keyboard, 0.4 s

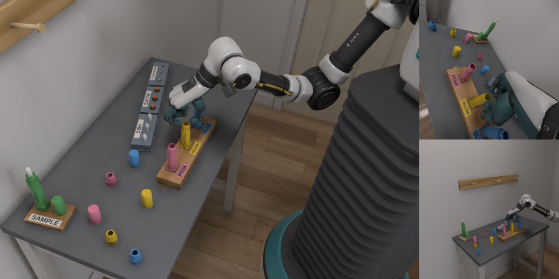R -30 726 779, 1 100 1, -97 1 -25, 13, tips 17 27 107, 17 67 108, 7 44 71, -10 40 62, -22 40 56. Base. Camera 833, 4 71 71, 100 -5 0

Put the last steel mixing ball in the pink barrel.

> r8 w1 x1 middle -1 0 1 ring 0 0 3 little 0 -1 1
